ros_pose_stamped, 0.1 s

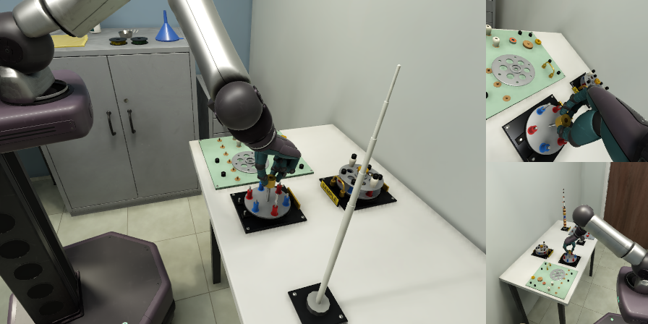R 468 -345 87, 0 0 -100, 98 20 0, 17, tips 15 30 125, 24 62 126, 6 63 126, -10 42 58, -21 41 52. Base. Camera 151 -760 486, 42 71 -57, 87 -48 4
pose: {position: {x: 0.4684, y: -0.3450, z: 0.0866}, orientation: {x: -0.634, y: -0.773, z: 0.001, w: 0.001}}
gripper: {position: 0.0174}
thumb: {thumb_x: 0.0150, thumb_y: 0.0304, thumb_z: 0.1246}
index: {index_x: 0.0238, index_y: 0.0623, index_z: 0.1257}
middle: {middle_x: 0.0065, middle_y: 0.0632, middle_z: 0.1255}
ring: {ring_x: -0.0100, ring_y: 0.0416, ring_z: 0.0579}
little: {little_x: -0.0214, little_y: 0.0409, little_z: 0.0525}
base: {forward: 0.0000, left: 0.0000, turn_left: 0.000}

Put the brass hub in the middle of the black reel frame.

pose: {position: {x: 0.4679, y: -0.3437, z: 0.0838}, orientation: {x: -0.634, y: -0.773, z: 0.001, w: 0.001}}
gripper: {position: 0.0024}
thumb: {thumb_x: 0.0158, thumb_y: 0.0387, thumb_z: 0.1221}
index: {index_x: 0.0229, index_y: 0.0570, index_z: 0.1242}
middle: {middle_x: 0.0063, middle_y: 0.0593, middle_z: 0.1242}
ring: {ring_x: -0.0104, ring_y: 0.0411, ring_z: 0.0584}
little: {little_x: -0.0211, little_y: 0.0409, little_z: 0.0525}
base: {forward: 0.0000, left: 0.0001, turn_left: 0.000}
